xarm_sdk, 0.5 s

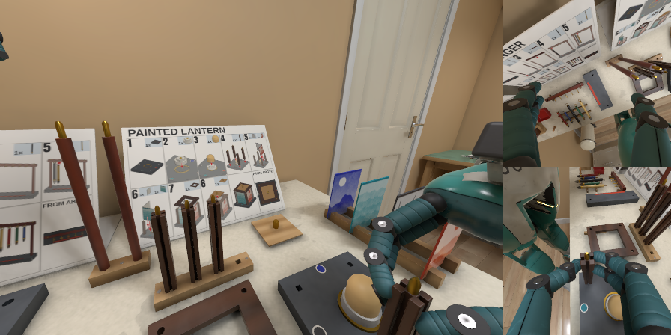R 309 -114 148, -33 71 -62, 90 43 2, 12, tips 0 -14 145, 12 15 146, -12 15 147. L 415 420 375, -1 0 -100, 1 -100 0, 126, tips 0 75 145, 12 -74 147, -12 -74 147. Base. Camera 201 8 292, 95 7 -29, 8 -100 0
right.set_servo_cartesian([308.8, -114.2, 147.8, 178.5, -51.8, 116.6])
right.set_gripper_position(79)
right.move_thumb(0.0, -14.1, 145.1)
right.move_index(11.5, 14.8, 146.2)
right.move_middle(-11.5, 14.7, 147.0)
left.set_servo_cartesian([415.4, 419.7, 375.4, -179.8, 0.7, 0.6])
left.set_gripper_position(850)
left.move_thumb(0.0, 75.1, 145.4)
left.move_index(11.5, -74.0, 146.6)
left.move_middle(-11.5, -74.0, 146.6)
base.move(0.0, 0.0, 0.0)

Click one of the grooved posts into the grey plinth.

right.set_servo_cartesian([309.8, -114.1, 147.3, 178.5, -51.7, 116.5])
right.set_gripper_position(157)
right.move_thumb(0.0, -21.8, 145.5)
right.move_index(11.5, 21.6, 146.3)
right.move_middle(-11.5, 21.5, 147.2)
left.set_servo_cartesian([415.4, 419.4, 376.4, -179.8, 0.6, 0.6])
